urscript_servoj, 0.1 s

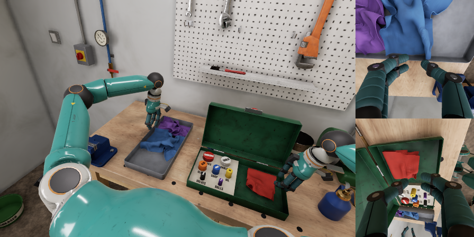R joints 89 114 -57 125 116 -71 -138, 402 -333 140, 21 24 -95, -97 14 -18, 23, tips 0 -21 145, 12 19 147, -12 20 147. L joints 118 64 -85 84 -78 94 -139, 563 234 125, 1 9 -100, -100 8 0, 23, tips 0 21 145, 12 -20 147, -12 -20 147. Torso joints 426. Base. Camera -130 -84 665, 81 22 -55, 29 -95 5
servoj([1.5512, 1.9968, -0.9975, 2.1795, 2.0303, -1.2345, -2.4052]) # right
rq_move(208) # right
set_thumb([0.000, -0.021, 0.145]) # right
set_index([0.012, 0.019, 0.147]) # right
set_middle([-0.012, 0.020, 0.147]) # right
servoj([2.0648, 1.1144, -1.4771, 1.4649, -1.3587, 1.6419, -2.4291]) # left
rq_move(208) # left
set_thumb([0.000, 0.021, 0.145]) # left
set_index([0.012, -0.020, 0.147]) # left
set_middle([-0.012, -0.020, 0.147]) # left
set_torso([0.426])
set_base([0.000, 0.000, 0.0000])

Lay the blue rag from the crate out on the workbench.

set_thumb([0.000, -0.020, 0.145]) # right
set_middle([-0.012, 0.019, 0.147]) # right
servoj([2.0614, 1.1141, -1.4778, 1.4665, -1.3607, 1.6382, -2.4267]) # left
set_thumb([0.000, 0.020, 0.146]) # left
set_index([0.012, -0.019, 0.147]) # left
set_middle([-0.012, -0.019, 0.147]) # left
